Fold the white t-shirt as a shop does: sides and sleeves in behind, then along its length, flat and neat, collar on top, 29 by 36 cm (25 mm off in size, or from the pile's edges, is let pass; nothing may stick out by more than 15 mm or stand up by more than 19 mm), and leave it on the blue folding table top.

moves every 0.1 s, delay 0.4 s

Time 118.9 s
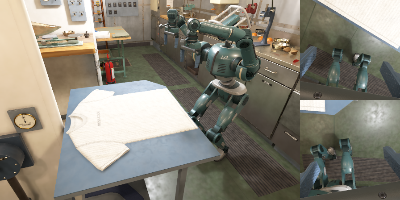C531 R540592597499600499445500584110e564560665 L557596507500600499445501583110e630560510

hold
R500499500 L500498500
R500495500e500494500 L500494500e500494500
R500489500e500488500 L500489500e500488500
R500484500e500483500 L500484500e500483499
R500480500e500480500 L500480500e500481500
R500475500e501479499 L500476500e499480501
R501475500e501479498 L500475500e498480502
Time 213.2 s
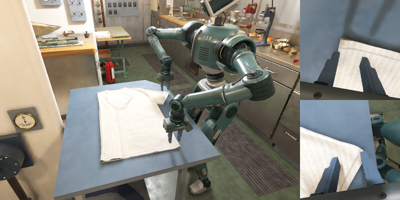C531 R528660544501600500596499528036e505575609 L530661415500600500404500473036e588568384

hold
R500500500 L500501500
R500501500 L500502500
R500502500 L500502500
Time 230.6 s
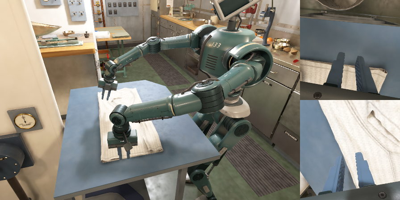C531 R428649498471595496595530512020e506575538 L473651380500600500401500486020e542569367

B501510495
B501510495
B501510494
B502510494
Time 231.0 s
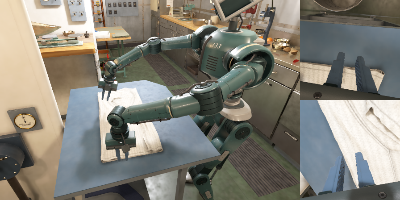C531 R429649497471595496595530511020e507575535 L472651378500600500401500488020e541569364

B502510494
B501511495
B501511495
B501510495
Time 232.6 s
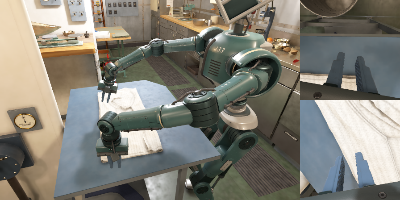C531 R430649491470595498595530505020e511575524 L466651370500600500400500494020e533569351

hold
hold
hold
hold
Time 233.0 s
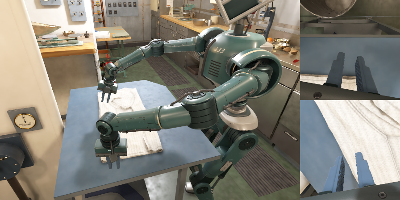C531 R430649490470595498595530504020e511575523 L465651369500600500400500495020e533569350

hold
hold
hold
hold
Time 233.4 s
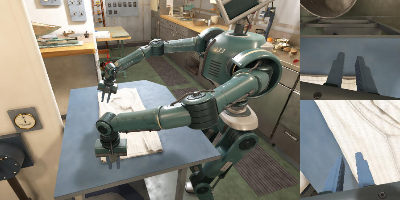C531 R430649490470595498595530504020e511575523 L465651369500600500400500495020e533569350

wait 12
R503499498500498500524 L500500501500501500524
R507498496501496499500 L499499502500503500500
R512497494501494498500 L499498503500505500500
R515497492501492498500 L498498504500506500500
R518496490502490497500 L498497506500507500500
R521496488502489497500 L498497506500508500500
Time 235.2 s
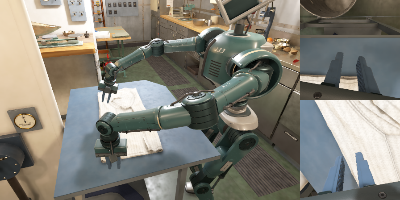C531 R431648489471596498595529507030e511575524 L465651370500600500400500497033e532569350

R522496487502488497500 L498497506500508500500
R521496487502488497500 L498498506500508500500
R521497486502488496500 L497498506500509500500
R521498486502488496500 L497498506500509500500
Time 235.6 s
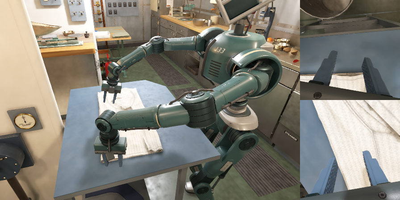C531 R439647485475597497594525522044e512571529 L464650372500600500400500508044e532569352

R521497485501488497500 L498498506500508500500
R521497485501488497500 L498498506500508500500
R520498485502488497500 L498498506500508501500
R520498484502488497500 L498499506500508501500
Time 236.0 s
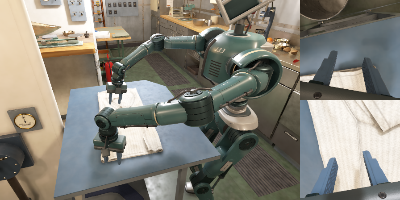C531 R449645479481598496590520540044e512569531 L463649375501600500402501521044e530569353

R520498484502489496500 L498499506500508500500
R519498484502489496500 L498499506500509500500
R518499483502488497500 L498499506500508500500
R518499483502488497500 L498499506500508500500
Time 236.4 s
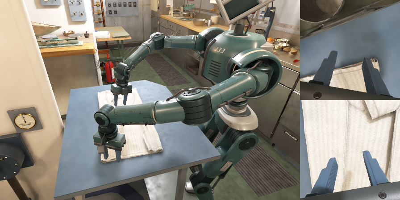C531 R458644472485599495581515556044e512567530 L462648377500600500406500533044e529569354

R518499482501488497500 L498499507500509500500
R517499482501488497500 L498499506500508500500
R517499482502489497500 L498500506500508500500
R516499481502489497500 L498500506500508500500
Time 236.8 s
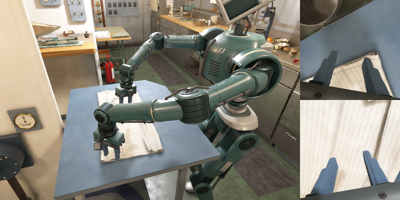C531 R467644465491600496570509571044e511567527 L461648380500600500411500545044e528569356

R516499480502488497500 L499500506500508500500
R515500480502488497500 L499500506500509500500
R514500480501488498500 L498500506500509500500
R514501479501488498500 L498500506500509500500
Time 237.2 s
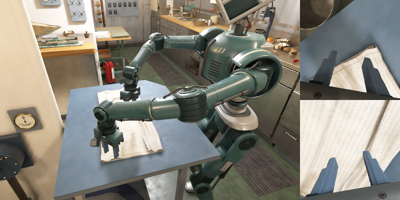C531 R474643457496600498557504582044e510567522 L460647383500600500417500556044e527569358

R514501479500488499500 L498500507500509500500
R514501478500488500500 L498500507500510500500
R514501478500488500500e500498481 L499501506500510500500
R514502477500488500500 L499501506500510500500
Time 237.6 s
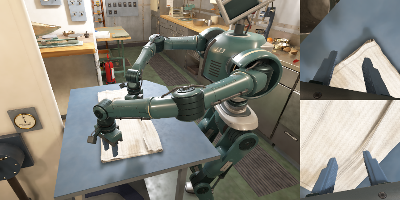C531 R481643448500600500540500592044e510567514 L459647386500600500426500567044e526570360

R514502477500488500500 L498501506500510500500
R514503477500487500500 L498501506500509500500
R514503477499487500500 L499502507500509500500
R514503476499488500500 L499502506500510501500
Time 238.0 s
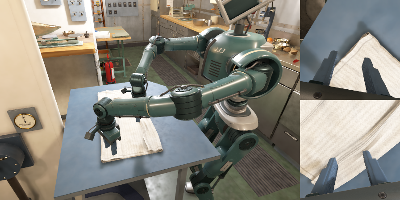C531 R487644438500600500522500597044e510567506 L458647388500600500437500578044e525570362

R514503476500488500500 L498501506500510501500
R514503476500488500500 L498501506500510500500
R514504475500488500500 L499502507500510500500
R513504476500488500500 L499502507500509500500
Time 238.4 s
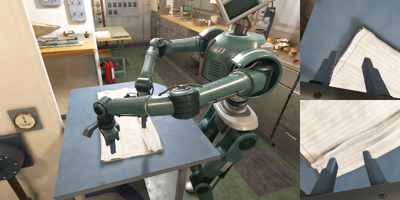C531 R494645428500600500503500600044e511569498 L458648391500600500449500586044e524571363

R512504478500489500500 L499502505500508500500
R510503480499491500500 L499502504500508500500
R507503485499493500500 L499502504500506500500
R505502490500495500500 L500501503500504500500
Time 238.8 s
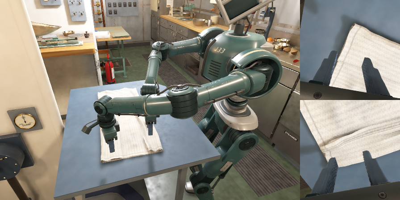C531 R500647417500600500484500599044e514572487 L457649394500600500463500593044e523572365

R503501495
L500500500
hold
hold
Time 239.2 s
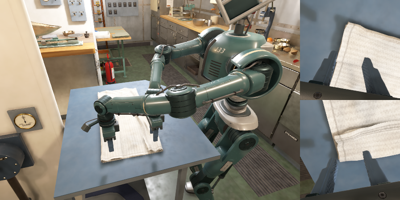C531 R504648410500600500473500596044e517573481 L457650396500600500472500596044e523572367

R499502500 L500503500
R499505500 L500505500
R499508501 L500508501
R499510501 L499510501
R499513501 L499512501
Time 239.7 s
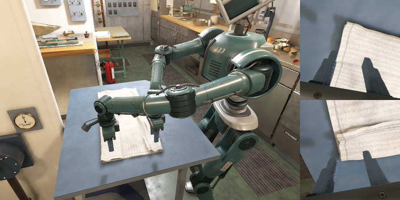C531 R504649410500600500473500596044e517574481 L457650396500600500472500596044e523573367

R500515501 L500514502
R499515501 L500515502
R499514501499499501500 L499514502
R499513501 L500513501
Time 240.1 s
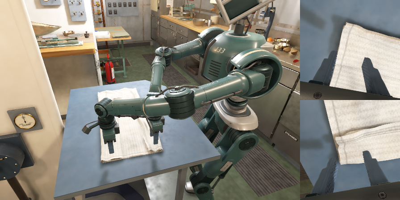C531 R504653410500600500473500596044e518576480 L456654396500600500472500596044e522575368

R499511501 L500511501
R499508500 L500509501
R499506500 L499506501
hold
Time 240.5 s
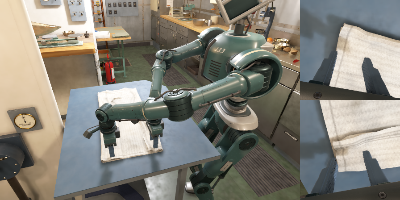C531 R503659410500600499472500596044e518580480 L456661397500600500472500596044e522579371

L500500500
hold
hold
hold
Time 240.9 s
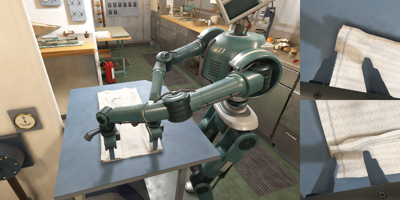C531 R503662410500600499472500596044e519582480 L456663398500600500472500596044e522581372

R500501500 L500501500
R500503500 L500503500
R500503500 L500504500
R500503500 L500504500
R500503500 L500503500
R500503500 L500503500
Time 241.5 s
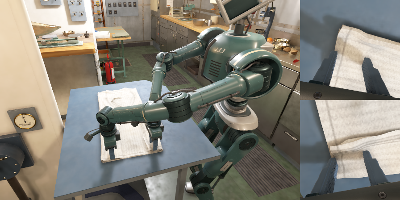C531 R503663410500600499472500596044e519582479 L456664397500600500472500596044e522581372

R500503500 L500504500
R500503500 L500504500
R500503500 L500503500
R500503500 L500503500
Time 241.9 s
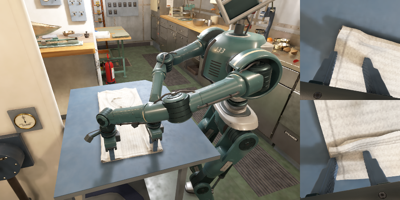C531 R503664410500600499472500596044e519583479 L456665397500600500472500596044e522582373

R500503500 L500504500
hold
hold
R500503500
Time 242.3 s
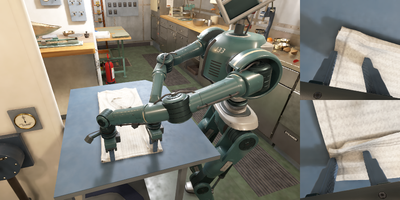C531 R503665410499600499472500596044e520583479 L456666397500600500472500596044e522583373

L500504500
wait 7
R500504500 L500503500
R500503501500500500496 L500503501500500500496
R500503502 L500504502
R499503502501500499496 L500504502500500500493
R499503503 L500504502
R499503503500500500496 L499504502500500499496
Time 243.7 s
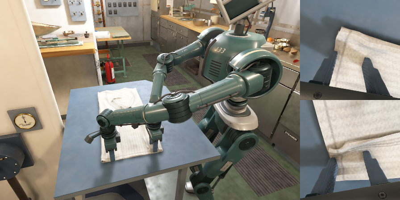C531 R503665410499600499472500596043e520583479 L456666397500600500472500596044e521583374

R499503503 L499504503
R499504503500501500495 L500504503501500500495
R498503504 L500504503
R499503504501500500496 L500504502500500500496
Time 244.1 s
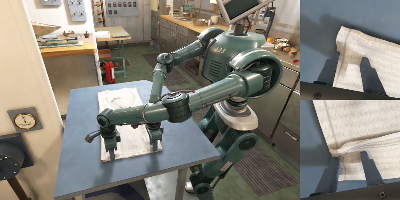C531 R503665411500600500472500596033e519583480 L456666398500600499472501596033e521583375

R499504504
R499503503500500499495 L500504502500500499496
R499503504 L500504503
R499504503501500500496 L500504503500500500496
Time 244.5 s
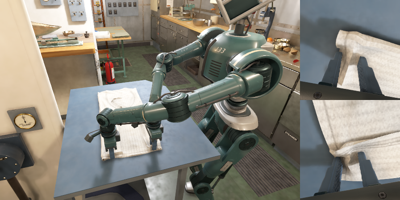C531 R502665412499600499472501596025e519583481 L455666399500600500472500596025e521583375

R499503503 L500504503
R499503504500500500495 L500505502500501500495
R498504504 L500504502
R498503504501500500494 L500504502500500499493
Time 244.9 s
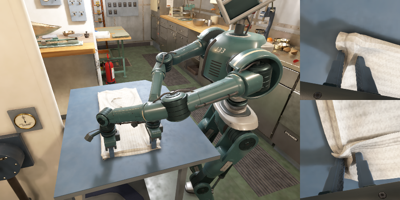C531 R502665413500600499472501596017e518583481 L455666400500600500472500596017e521583376

R499503504501500500494 L499504503501500499494
R499504503
L500505501500500500500
hold
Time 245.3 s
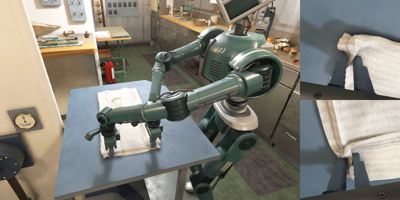C531 R502665414499600499472501596009e518583482 L455666401499600499473501596009e520583377

L501504501
hold
R499503502
hold
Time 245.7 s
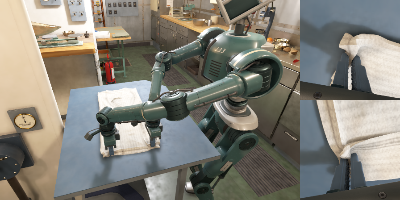C531 R502665414499600499472500596005e518583483 L455666401500600500472500596007e520583378

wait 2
R499501501 L500502500
R499499501 L500500500
R500496501 L500497501
R500492501 L500493501
R500490500500500499500 L500489500
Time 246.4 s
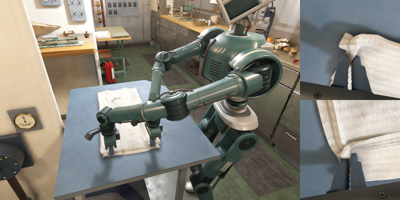C531 R502665414499600499472500596005e518582483 L455666401500600500472500596007e520583377

R500488500 L500487499
R500487500 L500488499
R500488500501501500500 L500488500
R500489500 L500489501
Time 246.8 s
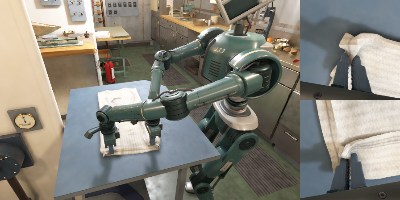C531 R502662415500600500472500596005e517581484 L455663402500600500472500596007e520581376

R500491500 L500491500
R500493500 L500493500
R500495500 L500495500
hold
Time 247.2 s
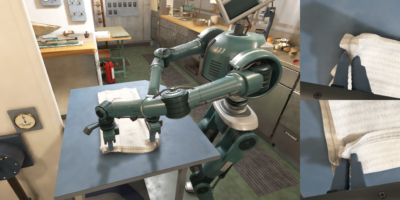C531 R502656415500600500473500596005e516577484 L455658402500600500472500596007e520578374

hold
L500500500
hold
hold
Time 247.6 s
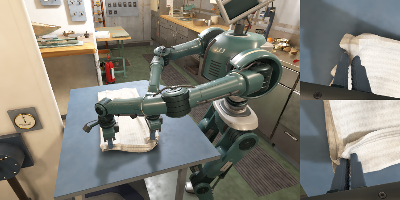C531 R502654415500600501473500596005e516576485 L455656402500600500472500596007e520577373

hold
R501503500 L499503500
R502507500499499500500 L499506500501500499500
R502511500 L500510500
R501513500 L500512500500500500500
R501513499 L500514500
R501512500 L500514500
R501509500 L500511500
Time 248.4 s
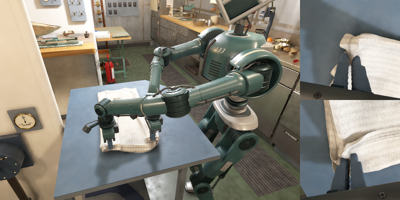C531 R502656415500600500472500596005e516578485 L455658402501600501472500596007e520579375

R500506500 L500508500
R500504500 L500505500
R501502500500500500511 L500503500
R501500498
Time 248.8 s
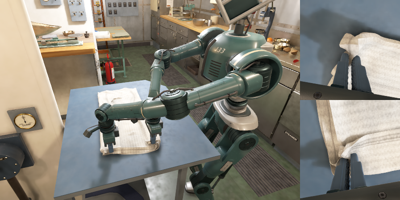C531 R503662415500600500472500596005e517581484 L455663402501600501472500596007e520582377

R501499496500500500522 L500501500
R501499496
R501499496500500500516
R501499496
